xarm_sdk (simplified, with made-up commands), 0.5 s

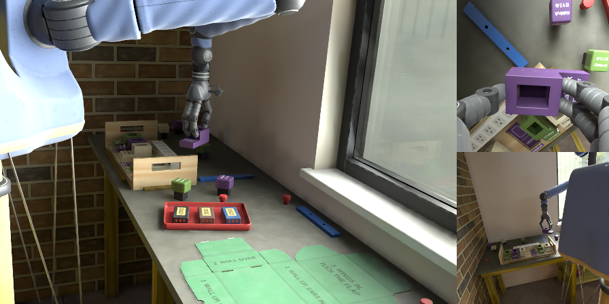R 607 -271 1068, 0 0 -100, -99 -11 0, 66, tips 0 -44 176, 15 44 178, -15 44 178. Base. Camera -875 -1302 1518, 82 50 -28, 53 -84 6
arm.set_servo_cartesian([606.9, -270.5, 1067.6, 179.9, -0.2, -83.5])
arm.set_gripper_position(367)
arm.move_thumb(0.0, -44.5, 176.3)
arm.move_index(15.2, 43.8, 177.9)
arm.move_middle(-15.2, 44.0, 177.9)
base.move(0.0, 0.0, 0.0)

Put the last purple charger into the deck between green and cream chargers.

arm.set_servo_cartesian([610.2, -151.4, 1077.5, 180.0, 0.0, -104.6])
arm.set_gripper_position(284)
arm.move_thumb(0.0, -20.3, 171.2)
arm.move_index(15.2, 23.8, 173.9)
arm.move_middle(-15.2, 24.0, 174.0)
